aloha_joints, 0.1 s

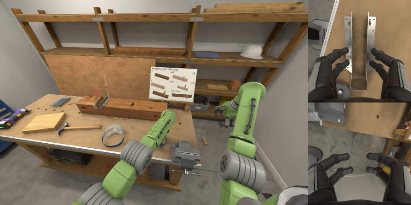R joints 31 5 92 29 68 -148 33, 532 -429 265, 26 0 -97, 97 0 26, 36, tips 18 -29 131, 18 23 131, -18 23 131, -18 -23 131. L joints -33 36 44 5 28 -117 -99, 550 -52 33, -4 26 -96, 99 15 -1, 53, tips 18 34 147, 18 -34 147, -18 -35 147, -18 34 147. Torso joints 784. Base. Camera 121 -7 743, 78 -4 -62, -5 -100 0
[-0.580, 0.620, 0.773, 0.092, 0.491, -2.045, -1.731, 0.42, 0.018, 0.034, 0.147, 0.018, -0.034, 0.147, -0.018, -0.035, 0.147, -0.018, 0.034, 0.147, 0.538, 0.094, 1.600, 0.507, 1.192, -2.582, 0.581, 0.28, 0.018, -0.029, 0.131, 0.018, 0.023, 0.131, -0.018, 0.023, 0.131, -0.018, -0.023, 0.131, 0.784, 0.000, 0.000, 0.000]

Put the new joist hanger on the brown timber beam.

[-0.579, 0.626, 0.733, 0.108, 0.472, -2.010, -1.746, 0.32, 0.018, 0.028, 0.147, 0.018, -0.030, 0.147, -0.018, -0.030, 0.147, -0.018, 0.029, 0.147, 0.538, 0.096, 1.598, 0.507, 1.193, -2.582, 0.581, 0.20, 0.018, -0.023, 0.131, 0.018, 0.018, 0.131, -0.018, 0.018, 0.131, -0.018, -0.018, 0.131, 0.784, 0.000, 0.000, 0.000]
